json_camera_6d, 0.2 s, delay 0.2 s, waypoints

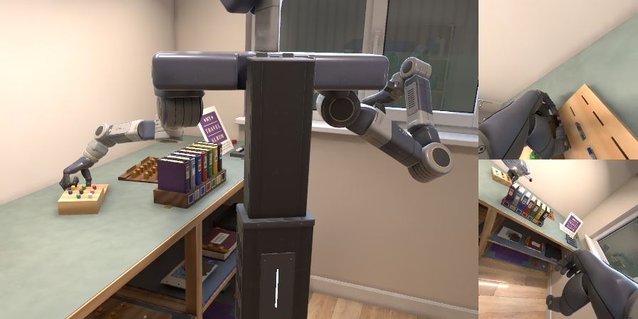R 430 -108 1487, -4 91 40, -72 -30 62, 50, tips 15 14 124, 21 79 125, 4 79 125, -13 80 122, -27 82 109. L -584 122 1604, 1 100 4, 99 -2 12, 13, tips 17 -27 106, 17 -67 107, 6 -43 74, -10 -40 66, -22 -39 60. Base. Camera 590, 2 -96 -28
{"right": {"position": [0.430, -0.108, 1.487], "rotation": [-0.693, 0.268, -0.669, -0.720, -0.305, 0.624], "gripper": 0.050, "thumb": [0.015, 0.014, 0.124], "index": [0.021, 0.079, 0.125], "middle": [0.004, 0.079, 0.125], "ring": [-0.013, 0.080, 0.122], "little": [-0.027, 0.082, 0.109]}, "left": {"position": [-0.584, 0.122, 1.604], "rotation": [-0.124, -0.033, 0.992, 0.992, -0.017, 0.124], "gripper": 0.013, "thumb": [0.017, -0.027, 0.106], "index": [0.017, -0.067, 0.107], "middle": [0.006, -0.043, 0.074], "ring": [-0.010, -0.040, 0.066], "little": [-0.022, -0.039, 0.060]}, "base": [0.000, 0.000, 0.000]}

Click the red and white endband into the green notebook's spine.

{"right": {"position": [0.431, -0.108, 1.488], "rotation": [-0.687, 0.270, -0.675, -0.726, -0.303, 0.618], "gripper": 0.050, "thumb": [0.015, 0.014, 0.124], "index": [0.021, 0.080, 0.125], "middle": [0.004, 0.079, 0.125], "ring": [-0.013, 0.080, 0.122], "little": [-0.027, 0.082, 0.109]}, "left": {"position": [-0.584, 0.121, 1.605], "rotation": [-0.110, -0.033, 0.993, 0.994, -0.014, 0.110], "gripper": 0.008, "thumb": [0.018, -0.032, 0.105], "index": [0.018, -0.061, 0.106], "middle": [0.006, -0.043, 0.072], "ring": [-0.010, -0.040, 0.064], "little": [-0.021, -0.039, 0.058]}, "base": [0.000, 0.000, 0.000]}
